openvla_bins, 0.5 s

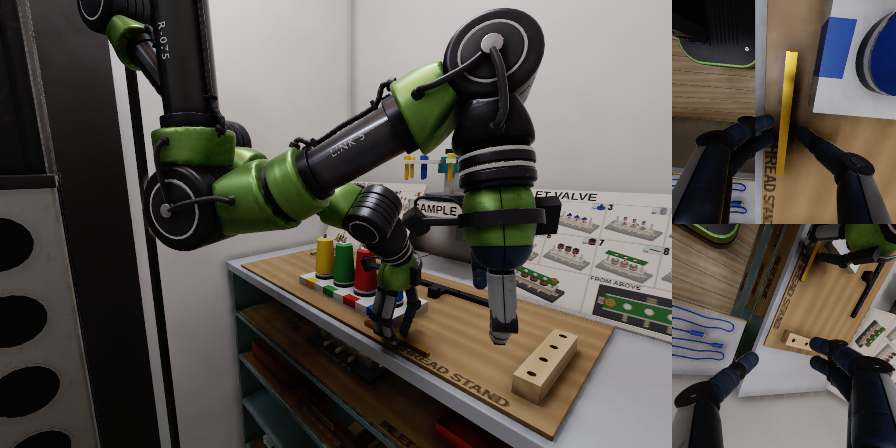R 176 88 343, 26 79 55, 26 -61 75, 55, tips 0 -37 145, 12 36 146, -12 36 147. L 113 199 573, 0 98 17, 77 -11 63, 23, tips 0 21 146, 12 -19 147, -12 -19 147. Base. Camera 327, -1 -98 -18

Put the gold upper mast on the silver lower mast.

128 128 128 128 128 128 113 128 128 128 128 128 128 128 128 128 128 128 128 128 128 128 34 128 124 128 128 132 128 128 133 128 128 128 128
